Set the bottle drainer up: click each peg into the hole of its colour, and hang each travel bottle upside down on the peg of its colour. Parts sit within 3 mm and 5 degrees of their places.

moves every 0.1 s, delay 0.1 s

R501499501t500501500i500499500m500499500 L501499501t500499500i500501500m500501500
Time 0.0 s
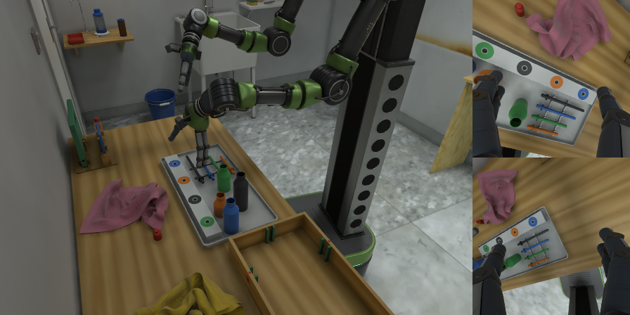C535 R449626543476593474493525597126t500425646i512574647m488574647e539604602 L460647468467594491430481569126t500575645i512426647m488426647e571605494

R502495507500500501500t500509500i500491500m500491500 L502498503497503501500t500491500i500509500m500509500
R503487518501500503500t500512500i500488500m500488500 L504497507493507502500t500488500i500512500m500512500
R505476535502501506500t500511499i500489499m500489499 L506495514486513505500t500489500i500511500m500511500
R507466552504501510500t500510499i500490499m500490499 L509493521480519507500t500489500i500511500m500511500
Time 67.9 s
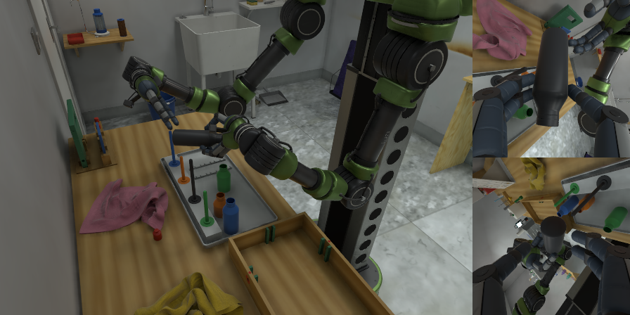C535 R450620465557556440504571570056t500463645i512536647m488536647e494639531 L479628454432550554504429571040t500529645i512471647m488472646e582660439

R501500500500500500500
hold
hold
R506504498500502499500
R512510494500504498500
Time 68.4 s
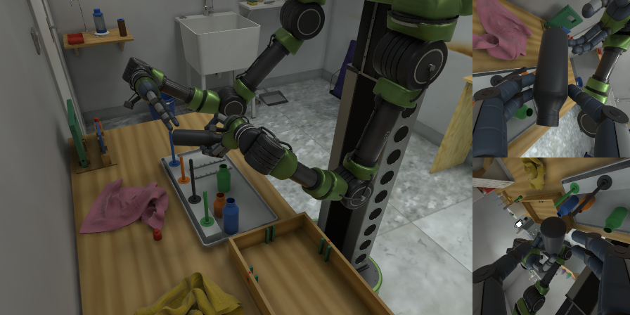C535 R450620465558556440504571570056t500463645i512536647m488536647e494639531 L479628454432550554504429571040t500529645i512471647m488472646e582660439

R519517487500504497500
R522520482500503498500
R520518482
R515513485
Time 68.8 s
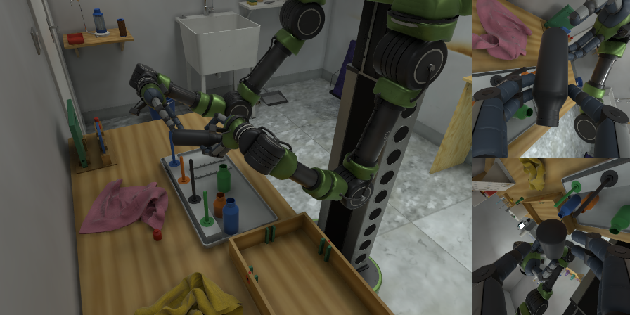C535 R455625461557554438509571570056t500463645i512536647m488536647e500644531 L479628454432550554504429571040t500529645i512471647m488472646e582660439

R509507492
hold
hold
hold
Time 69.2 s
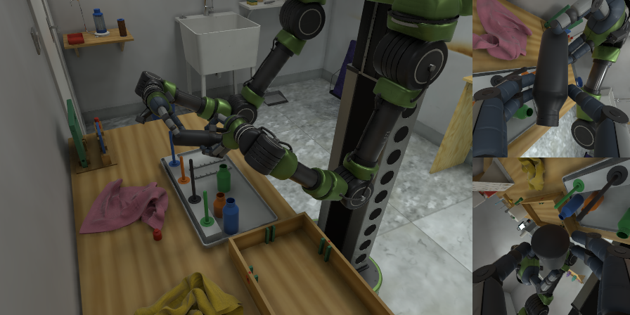C535 R459628458557554438510571570056t500463645i512536647m488536647e503646530 L479628454432550554504429571040t500529645i512471647m488472646e582660439

Rt500504500i500495500m500495500
Rt500505500
Rt500505500i500495500m500495500
R501499500t500505500i500495500m500495500
Rt500505500i500494500m500494500
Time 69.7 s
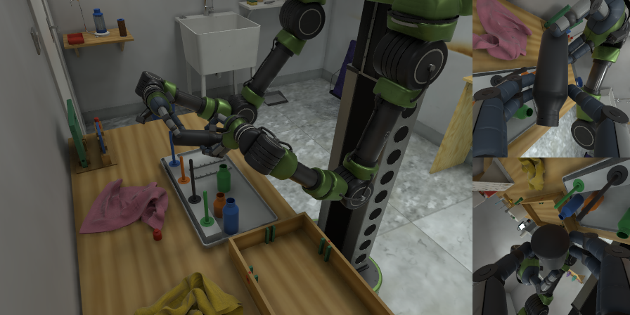C535 R459628458557554438510571570049t500466645i512532647m488532647e504646530 L479628454432550554504429571040t500529645i512471647m488472646e582660439

Rt500505500i500494500m500494500
Rt500501500i500499500m500499500
Rt500505499i500497499m500497499
Rt500509498i500494498m500494498
Rt500511497i500492498m500492498
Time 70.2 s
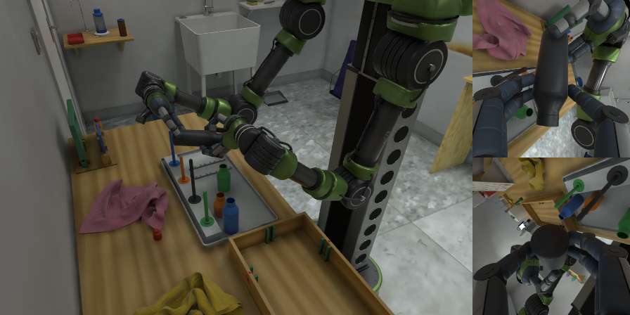C535 R459628458557554438510571570042t500469646i512529647m488529647e503646530 L479628454432550554504429571040t500529645i512471647m488472646e582660439

Ri500492498
Ri500491498m500491498
Lt500492499i500509498m500507499
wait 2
Lt500496499i500504499m500503499
Lt500500499i500499500m500500499
Lt500501500i500498500m500498500
Lt500502500i500497500m500497500
Lt500503500i500496500m500496500
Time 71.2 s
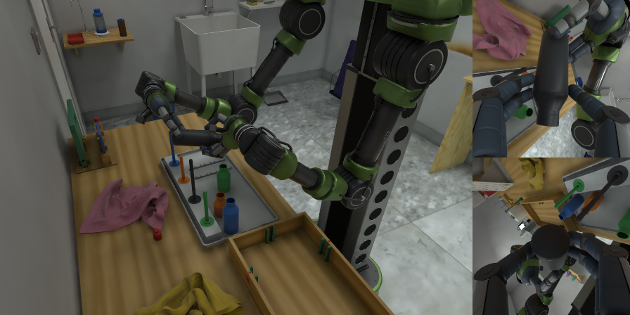C535 R459628458557554438510571570040t500471645i512529647m488528647e503646530 L479628454432550554504429571044t500531645i512470647m488470646e582660439

Lt500506500i500494500m500494500
hold
Li500497500
hold
